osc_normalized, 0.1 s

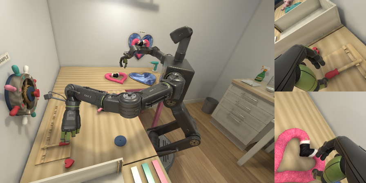R 472 -320 148, 0 0 -100, 87 -50 0, 28, tips 15 26 124, 23 69 125, 7 69 125, -10 41 66, -21 39 60. L 526 519 66, 16 9 -98, 50 -87 0, 29, tips 15 -25 124, 24 -69 126, 6 -69 125, -10 -41 67, -21 -39 60. Base. Camera 198 861 609, 6 -85 -52, -98 -16 15

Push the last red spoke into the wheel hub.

[0.000, 0.000, 0.000, 0.000, 0.000, 0.000, 0.41, 0.000, 0.000, 0.000, 0.000, 0.000, 0.000, 0.000, 0.000, 0.000, 0.000, 0.000, 0.000, 0.000, 0.000, 0.000, 0.010, 0.007, -0.058, -0.001, 0.000, -0.011, 0.40, 0.000, 0.000, 0.000, 0.000, 0.000, 0.000, 0.000, 0.000, 0.000, 0.000, 0.000, 0.000, 0.000, 0.000, 0.000, 0.000, 0.000, 0.000]
